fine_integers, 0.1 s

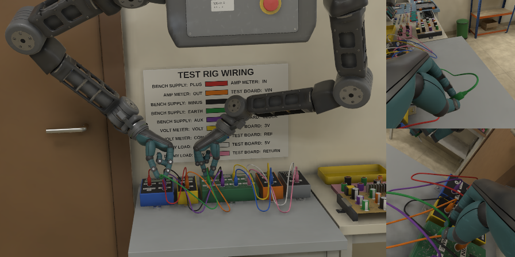R 306 70 91, -6 1 -100, 3 100 1, 0, tips 15 35 125, 16 52 126, 6 44 68, -10 42 60. L 162 207 139, -50 -1 -87, -1 100 -1, 0, tips 16 -36 124, 17 -57 125, 6 -45 63, -10 -43 55. Base. Camera -1296 153 610, 97 -3 -23, -4 -100 -4
30616,6991,9053,-452,-30768,-163,0,1468,3550,12517,1647,5208,12579,638,4431,6757,-990,4158,6046,16177,20656,13899,100,-26164,102,0,1584,-3624,12448,1655,-5742,12532,645,-4485,6288,-990,-4327,5547,0,0,0

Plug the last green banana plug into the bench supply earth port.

30522,6715,8203,-450,-30768,-168,0,1542,4346,12324,1724,4667,12402,640,4438,6685,-989,4156,6055,16171,20657,13904,99,-26163,101,0,1728,-4632,12143,1792,-4795,12143,640,-4481,6358,-988,-4330,5539,-2,6,3
